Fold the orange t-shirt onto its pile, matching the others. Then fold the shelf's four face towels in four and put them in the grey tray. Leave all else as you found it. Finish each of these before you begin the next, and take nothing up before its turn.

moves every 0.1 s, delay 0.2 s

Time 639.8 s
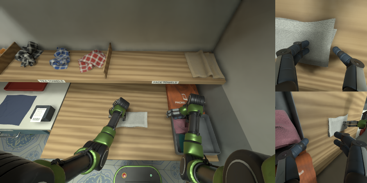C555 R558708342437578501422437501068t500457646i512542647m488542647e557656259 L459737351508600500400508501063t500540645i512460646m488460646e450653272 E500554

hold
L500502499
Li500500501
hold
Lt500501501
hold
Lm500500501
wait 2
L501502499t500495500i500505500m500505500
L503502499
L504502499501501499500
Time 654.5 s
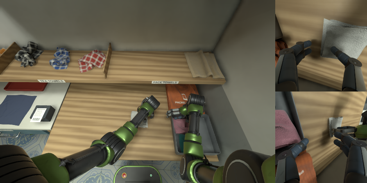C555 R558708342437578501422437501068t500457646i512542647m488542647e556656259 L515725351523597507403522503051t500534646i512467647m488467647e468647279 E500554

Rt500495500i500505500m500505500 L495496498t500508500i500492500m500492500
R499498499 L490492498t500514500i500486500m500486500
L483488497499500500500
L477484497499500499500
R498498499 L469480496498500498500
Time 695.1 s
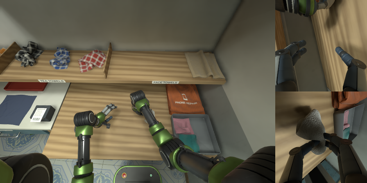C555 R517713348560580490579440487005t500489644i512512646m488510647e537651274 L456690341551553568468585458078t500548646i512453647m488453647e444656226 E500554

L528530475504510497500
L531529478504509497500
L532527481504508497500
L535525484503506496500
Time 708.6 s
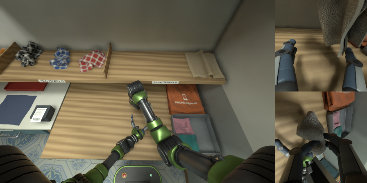C555 R513692349560580490579440487005t500489644i512512646m488510647e534650276 L505723344523515596597500477126t500576646i512426647m488426647e440658240 E500554

L508496481
R500498498 L509494478501502500500
L509492477
L508492477
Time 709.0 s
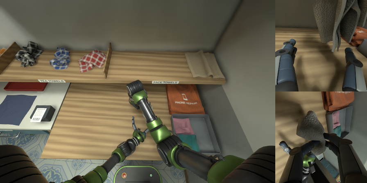C555 R513691349560580490579440487005t500489644i512512646m488510647e534650276 L508722338524515596597500476126t500576646i512426647m488426647e437658237 E500554

L508491479500501500500
R501499498 L506492482
L505493486
hold
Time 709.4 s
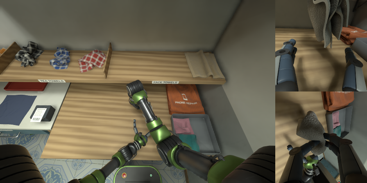C555 R513691348560580490579440487005t500489644i512512646m488510647e534650277 L510720332525514596597500475126t500576646i512426647m488426647e434657235 E500554

L502498495
hold
hold
hold
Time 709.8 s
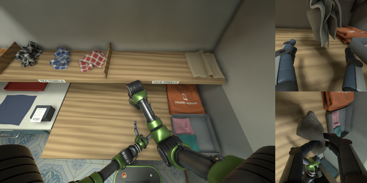C555 R513691348560580490579440487005t500489644i512512646m488510647e535650276 L511719329526515596597500474126t500576646i512426647m488426647e431657233 E500554

L495498497500502502500t500495500i500504500m500505500
L489496496500503504500t500487500i500512500m500512500
L480495494501504507500
L473493493501505510500t500490499i500510499m500510499
L466491492501507513500t500490499i500510499m500510499
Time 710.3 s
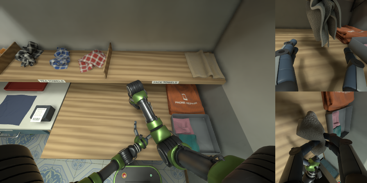C555 R513691348560580490579440487005t500489644i512512646m488510647e534650276 L509718328527515595596502472116t500567646i512434648m488434647e429656230 E500554

L462489492501508515500t500489500i500510500m500511500
L462489493501509517500t500489500i500511500m500511500
L464489495501510519500i500506501m500506501
R505499498 L467488498502510521500t500499500i500501500m500501500
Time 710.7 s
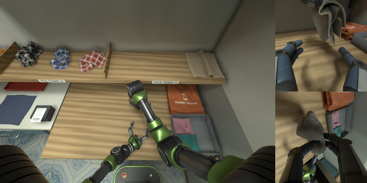C555 R513691348560580490579440487005t500489644i512512646m488510647e535650276 L499715326532518593592515465091t500554646i512446647m488446647e428653218 E500554

R511499497500499500500 L469488500503511522500t500495500i500504500m500504500
R519500495 L472487502503511523500t500482498i500514499m500514499
R526500493 L474486503503512523500t500499500i500500499m500500499
R535500488500499499500 L476485504503512523500i500498500m500498500
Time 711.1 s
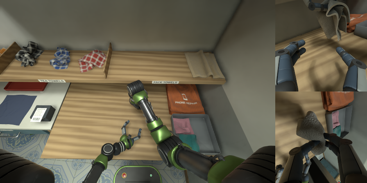C555 R515691348560580491579440488005t500489644i512512646m488510647e536651275 L489711326539523589582535455079t500548646i512452647m488452647e434651210 E500554

R541500483500498499500 L478484506503512522500
R545500478500497499500 L479483506503511522500
R546501474500497499500 L480482507504511522500
R546501471500497499500 L480482507505512522500
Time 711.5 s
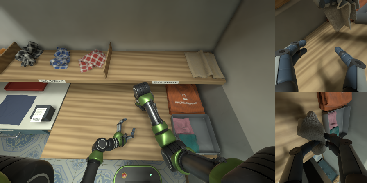C555 R526691344560579491579439489005t500489644i512512646m488510647e542654269 L481706328544530585564555447078t500548646i512453647m488453647e440651208 E500554

R546501469 L481482508505512522500
R546501470500497499500 L481482509506512521500
R546501470 L482482511506512521500
R546501471499497499500 L482481512507512520500
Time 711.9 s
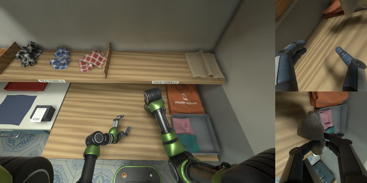C555 R538691337561579493579439491005t500489644i512512646m488510647e547656260 L475702330547536581545570444079t500549646i512452647m488453647e442652210 E500554

R547501471 L483481513507512521500
R547501472500497500500 L483481513507512521500
R548501472 L484480514507513521500
R548500472500497500500 L486479514507513520500
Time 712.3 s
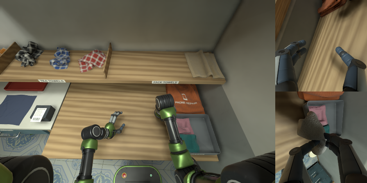C555 R555692327561579495579439494005t500489644i512512646m488510647e552658245 L469695334549541577516582445079t500549646i512452647m488453647e443654216 E500554

R548500472 L487480514507513520500
R548500473500497499500 L489481513507512518500
R547501473 L491483512507510516500
R547501475500497499500 L493486509505508513500
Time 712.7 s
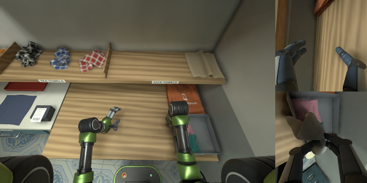C555 R571692318560580497579439496005t500489644i512512646m488510647e552657235 L464689339550547573489587452079t500549646i512452647m488453647e443655222 E500554

R547501476 L495489507504506510500
R547501478500498500500 L497492504503504506500
R547502480500498501500
R547506483500498503500
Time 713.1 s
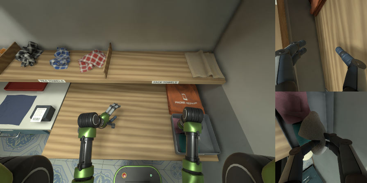C555 R586693311561579499579439498005t500489644i512512646m488509647e549657228 L462685342550550571473587458079t500549646i512452647m488453647e443656225 E500554

R546512485500499505500
R542517487500499506500
R537520489500500506500
R529518492500500505500
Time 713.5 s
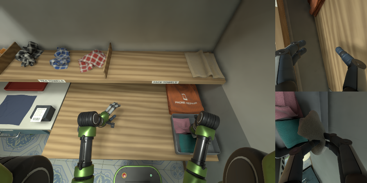C555 R601695306557582500582443499005t500489644i512512646m488509647e545657231 L462684343550550571471587460079t500549646i512452647m488453647e443656225 E500554

R522515494500500504500
R514509496
R507505498
hold
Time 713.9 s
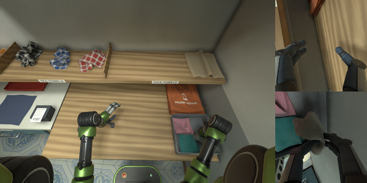C555 R610701303552585500585448499005t500489644i512511646m488509646e545657234 L462684342550550571471587460079t500549646i512452647m488453647e442656225 E500554

hold
hold
hold
hold
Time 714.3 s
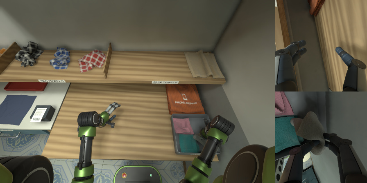C555 R611702303552585500585448499005t500489644i512511646m488509646e546657235 L462684342550550571471587460079t500549646i512452647m488453647e443656225 E500554

hold
hold
hold
hold
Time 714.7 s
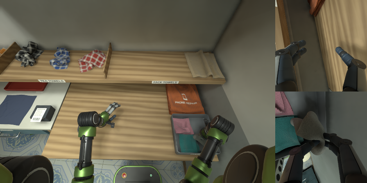C555 R611702303552585500585448499005t500489644i512511646m488509646e546657235 L462684342550550571471587460079t500549646i512452647m488453647e443656225 E500554

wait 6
R500500499499501499500
R501500499499502497500
R501501500499504494500
R501502500499506491500
R501503500498508488500
